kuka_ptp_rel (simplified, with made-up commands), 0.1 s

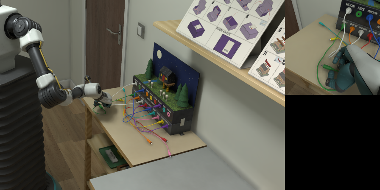R joints -32 43 109 22 -30 60, 343 -377 29, 20 39 -90, 89 -45 0, 11, tips 17 29 106, 17 66 108, 6 43 75, -10 40 66, -21 39 60. Torso joints 424. Base. Camera -1148 -1362 1067, 79 39 -47, 48 -88 8

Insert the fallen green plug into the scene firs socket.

PTP_REL {A1 1.73, A2 -1.85, A3 -0.95, A4 1.08, A5 -0.96, A6 -2.83}
GRIP(10.6)
